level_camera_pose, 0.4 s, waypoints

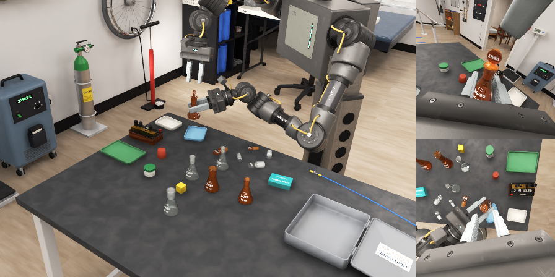R -32 569 1388, -8 97 -24, -95 0 31, 32. L -40 674 1372, -95 26 -15, -16 0 99, 34. Camera 831, 2 51 86, 100 -3 0
R492642597492597476405500531032 L490668593405526485484500599034

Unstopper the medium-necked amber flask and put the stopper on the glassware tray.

L490668594405526485485500599031
